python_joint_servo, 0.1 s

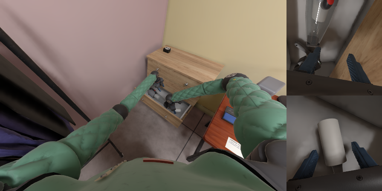R joints 70 41 -125 82 -112 66 -23, 658 -437 290, -17 -41 -90, -98 20 9, 73. L joints 45 -12 -44 50 45 -75 -100, 847 -306 470, -4 -45 -89, 67 -67 31, 58. Torso joints 489. Camera 139 -15 1243, 63 -8 -77, -12 -99 0
right.servo_j([1.217, 0.722, -2.188, 1.426, -1.952, 1.149, -0.397])
right.gripper.move(0.073)
left.servo_j([0.789, -0.204, -0.774, 0.874, 0.791, -1.310, -1.746])
left.gripper.move(0.058)
torso.move(0.489)

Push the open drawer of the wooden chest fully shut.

right.servo_j([1.218, 0.722, -2.188, 1.428, -1.951, 1.151, -0.397])
